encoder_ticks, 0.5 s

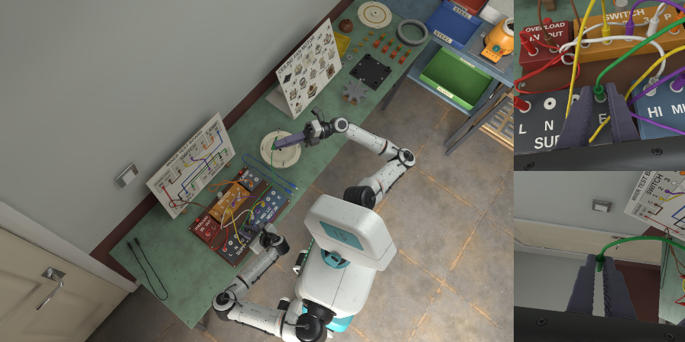R joints 128 123 -114 127 147 -42 28, 403 -317 415, 71 71 0, 0 0 -100, 11. L joints 67 10 -106 115 18 -89 99, 415 -54 64, 66 -18 -73, -26 -97 0, 20. Torso joints 382. Base. Camera 245 379 1825, 12 -37 -92, -91 -41 5
3504,3448,746,3489,3723,1565,2368,11,2809,2159,838,3358,2248,1040,3177,20,382,0,0,2048

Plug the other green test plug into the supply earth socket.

3504,3449,746,3490,3723,1565,2368,0,2817,2163,857,3436,2262,967,3184,20,382,0,0,2048
